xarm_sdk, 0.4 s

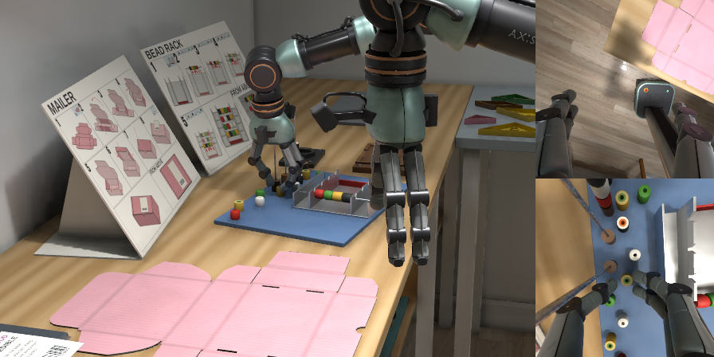R 443 -433 42, -11 -17 -98, -84 55 0, 19, tips 0 -19 145, 12 18 146, -12 18 147. L 396 363 261, 0 0 -100, 0 -100 0, 126, tips 0 75 145, 12 -74 147, -12 -74 147. Base. Camera 586 1206 599, -7 -95 -32, -100 8 -2
right.set_servo_cartesian([443.0, -433.2, 41.6, 180.0, -11.9, -123.2])
right.set_gripper_position(131)
right.move_thumb(0.0, -18.6, 145.3)
right.move_index(11.5, 17.9, 146.4)
right.move_middle(-11.5, 17.9, 146.8)
left.set_servo_cartesian([396.0, 363.3, 261.5, 179.9, 0.1, 0.0])
left.set_gripper_position(850)
left.move_thumb(0.0, 75.1, 145.4)
left.move_index(11.5, -74.1, 146.5)
left.move_middle(-11.5, -74.1, 146.5)
base.move(0.0, 0.0, 0.0)

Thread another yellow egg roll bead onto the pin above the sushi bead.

right.set_servo_cartesian([441.5, -435.7, 27.6, 180.1, -11.7, -123.2])
right.set_gripper_position(0)
right.move_thumb(0.0, -10.1, 145.3)
right.move_index(11.5, 9.6, 146.5)
right.move_middle(-11.5, 8.4, 146.8)
left.set_servo_cartesian([396.2, 363.1, 261.5, 180.0, 0.1, 0.0])
